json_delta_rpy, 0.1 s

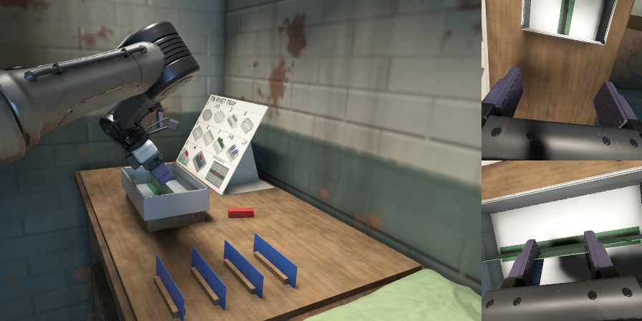R 610 10 915, 50 -26 -83, -46 -89 0, 55. L 700 183 1010, -16 -30 -94, -89 46 0, 94. Camera -37 -682 1203, 80 54 -26, 57 -82 3

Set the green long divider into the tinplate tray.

{"right": {"grip": 0.85}}
